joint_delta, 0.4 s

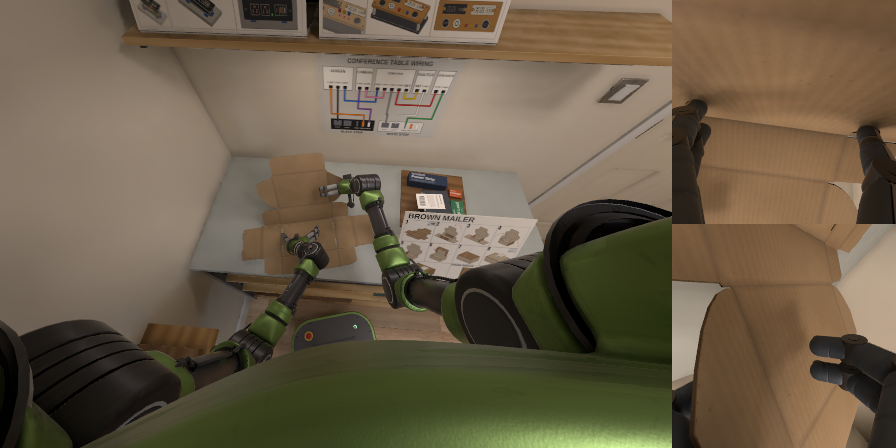R joints -3 11 85 12 -57 -98, 652 -68 132, 36 78 -51, -54 62 57, 40, tips 0 -29 130, 12 28 131, -12 28 131. L joints -37 -2 81 -59 -77 -22, 531 62 19, 75 -7 -65, 5 100 -6, 126, tips 0 76 145, 12 -74 147, -12 -74 147. Torso joints 686. Base. Camera 93 -13 892, 46 -8 -88, -18 -98 0

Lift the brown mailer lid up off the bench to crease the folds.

R529384648625498290494t500505498i500500500m500500500 L501507476506504507492t500493503i500499500 T499 B500500500
